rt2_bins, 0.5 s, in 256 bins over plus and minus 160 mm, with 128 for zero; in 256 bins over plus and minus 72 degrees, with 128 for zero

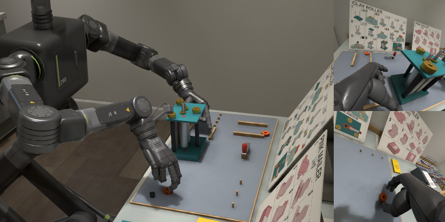R 498 -229 47, 0 0 -100, 84 -55 0, 38, tips 15 20 124, 24 73 126, 6 73 125, -10 40 66, -22 39 60. L 486 93 58, 1 -77 -64, -100 -2 0, 72, tips 15 12 123, 15 -106 124, 6 -44 74, -10 -40 66, -22 -40 59. Base. Camera 895 -1253 821, -31 84 -45, 94 32 -6

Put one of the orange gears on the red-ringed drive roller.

0 127 128 111 128 128 123 182 128 132 128 128 124 128 128 124 128 128 128 128 128 128 128 128 128 128 128 128 128 63 128 128 128 128 128 128 128 128 128 128 128 128 128 128 128 128 128 128
